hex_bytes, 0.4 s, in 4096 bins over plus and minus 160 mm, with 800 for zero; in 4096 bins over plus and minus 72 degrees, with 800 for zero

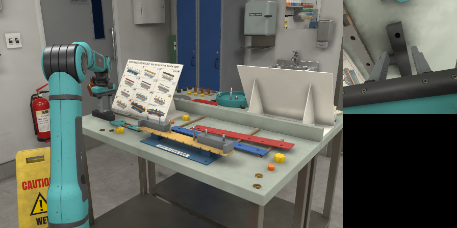R -345 422 1477, 0 100 0, -67 0 -74, 46. Base. Camera 477, -1 30 96, 100 3 0

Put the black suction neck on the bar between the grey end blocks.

803806897800800800960800800800
